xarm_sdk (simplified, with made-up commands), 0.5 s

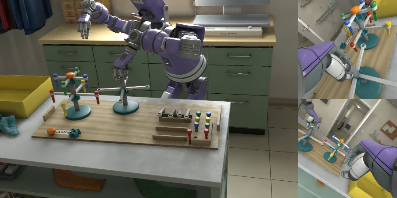R 347 -351 304, 31 21 -93, 76 53 37, 22, tips 15 29 124, 24 66 126, 6 65 126, -10 40 66. L 456 70 188, 0 -5 -100, -99 15 -1, 17, tips 15 -28 125, 24 -60 126, 7 -61 125, -10 -44 56. Base. Camera 1455 1339 934, -60 -64 -48, -70 71 -9
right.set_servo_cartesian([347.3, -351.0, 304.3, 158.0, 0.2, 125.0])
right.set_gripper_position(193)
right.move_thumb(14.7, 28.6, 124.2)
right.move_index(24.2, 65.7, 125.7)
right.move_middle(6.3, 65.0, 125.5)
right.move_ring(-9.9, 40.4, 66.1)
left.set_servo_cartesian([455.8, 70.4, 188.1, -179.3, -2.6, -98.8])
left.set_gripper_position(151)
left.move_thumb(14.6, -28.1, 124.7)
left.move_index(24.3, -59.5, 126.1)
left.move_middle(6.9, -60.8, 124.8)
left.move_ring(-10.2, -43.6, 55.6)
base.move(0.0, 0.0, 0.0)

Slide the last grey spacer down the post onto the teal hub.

right.set_servo_cartesian([347.6, -350.8, 304.4, 158.0, 0.2, 125.0])
right.set_gripper_position(194)
right.move_thumb(14.8, 28.7, 124.2)
right.move_index(24.2, 65.8, 125.7)
right.move_middle(6.7, 65.4, 125.5)
right.move_ring(-9.8, 40.2, 65.3)
left.set_servo_cartesian([455.9, 71.4, 189.1, -179.3, -2.5, -98.9])
left.set_gripper_position(207)
left.move_thumb(14.8, -24.2, 124.9)
left.move_index(24.4, -63.4, 126.3)
left.move_middle(6.4, -64.5, 124.9)
left.move_ring(-10.2, -43.7, 55.6)
base.move(0.0, 0.2, 0.0)
